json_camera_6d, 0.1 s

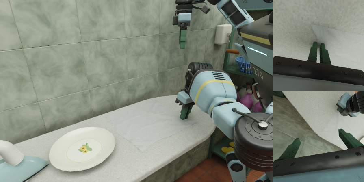R 201 -210 761, 3 92 40, -19 39 -90, 110. L 202 106 731, -12 84 53, -84 20 -50, 9. Camera 1287, -3 -92 -40
{"right": {"position": [0.201, -0.210, 0.761], "rotation": [0.982, 0.048, -0.185, -0.189, 0.395, -0.899], "gripper": 0.110}, "left": {"position": [0.202, 0.106, 0.731], "rotation": [0.529, 0.505, -0.682, -0.841, 0.200, -0.503], "gripper": 0.009}}

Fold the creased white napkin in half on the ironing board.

{"right": {"position": [0.200, -0.210, 0.761], "rotation": [0.982, 0.047, -0.185, -0.189, 0.395, -0.899], "gripper": 0.110}, "left": {"position": [0.197, 0.112, 0.730], "rotation": [0.529, 0.505, -0.682, -0.841, 0.200, -0.503], "gripper": 0.004}}
